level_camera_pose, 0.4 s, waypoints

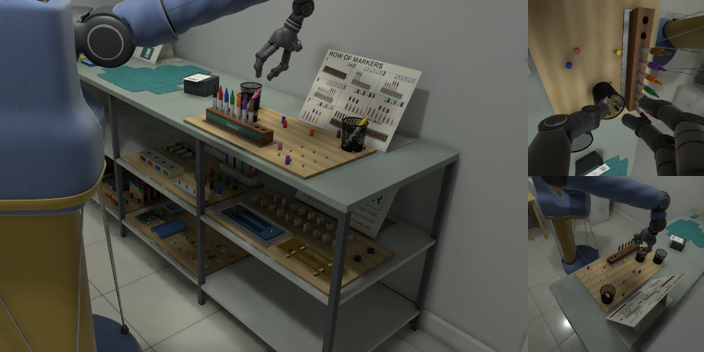R 30 455 1815, -44 90 -2, -72 -36 -59, 32, tips 0 -22 176, 15 45 178, -15 20 178. Base. Camera 1462, 2 43 90, 100 -4 0
R508614704456590498428464441032t500500500i500500500m500500500 B500500500

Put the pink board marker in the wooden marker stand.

R509622715451587499429460442032m500499499
